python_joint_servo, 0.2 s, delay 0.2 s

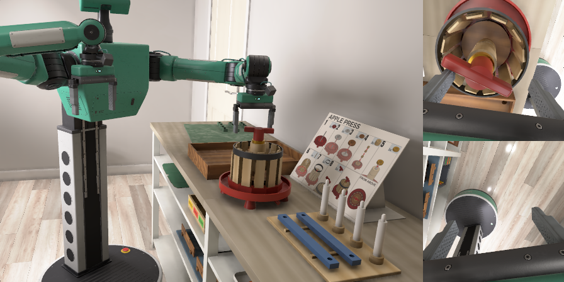R joints 119 67 -101 120 -72 98 -127, 463 -329 321, 0 0 -100, 0 -100 0, 110. L joints 90 21 -80 69 -94 99 11, 715 114 239, 0 0 -100, -60 -80 0, 109. Torso joints 691. Base. Camera 1413 -971 530, -61 75 -26, 77 64 5
right.servo_j([2.075, 1.167, -1.755, 2.096, -1.262, 1.713, -2.208])
right.gripper.move(0.110)
left.servo_j([1.567, 0.365, -1.396, 1.210, -1.638, 1.728, 0.194])
left.gripper.move(0.109)
torso.move(0.691)
base.move(0.000, 0.000, 0.000)

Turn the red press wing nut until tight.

left.servo_j([1.566, 0.359, -1.398, 1.154, -1.652, 1.718, 0.283])
left.gripper.move(0.088)
